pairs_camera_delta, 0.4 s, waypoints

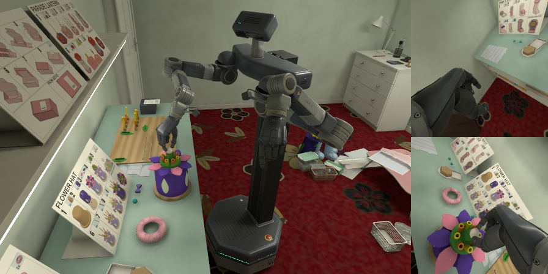R -161 45 1198, -1 85 53, -71 37 -60, 10, tips 15 29 124, 15 64 125, 6 44 74, -10 40 66, -21 39 59. L 185 69 861, -1 85 53, 31 -50 81, 26, tips 15 -18 125, 15 -75 126, 6 -44 74, -10 -40 66, -22 -39 60. Base. Camera 1730, 0 -85 -53

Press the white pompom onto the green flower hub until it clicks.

R: position x=+0 y=-6 z=-4 rotation rx=-0.2 ry=+0.2 rz=-0.4 grip=-7 thumb thumb_x=+0 thumb_y=+5 thumb_z=+0 index index_x=+0 index_y=-4 index_z=+0 middle middle_x=+0 middle_y=+0 middle_z=+1 ring ring_x=+0 ring_y=+0 ring_z=+1 little little_x=+0 little_y=+0 little_z=+1 | L: position x=+0 y=+0 z=+0 grip=+1 thumb thumb_x=+0 thumb_y=+0 thumb_z=+0 index index_x=+0 index_y=+0 index_z=+0 middle middle_x=+0 middle_y=+0 middle_z=-1 ring ring_x=+0 ring_y=+0 ring_z=+0 little little_x=+0 little_y=+0 little_z=+0
